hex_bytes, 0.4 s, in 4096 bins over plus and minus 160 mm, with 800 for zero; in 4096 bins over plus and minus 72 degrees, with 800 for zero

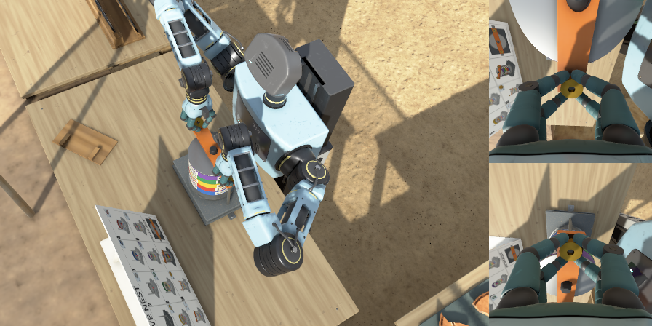R -51 1208 769, 1 100 0, 82 0 57, 5, tips 20 -10 130, 19 11 130, -19 12 130, -19 -11 130. L 51 1207 588, 1 100 0, 83 -1 55, 1, tips 20 8 129, 19 -9 130, -19 -11 130, -19 14 131. Base. Camera 1458, 7 88 46, 100 -8 0

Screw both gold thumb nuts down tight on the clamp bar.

8017F88028057FFD53FFF8008008008008008008067F380280080080080F8037FF7FF7F5D54FFF80481F80A8007D78168007D380E800827811800800800
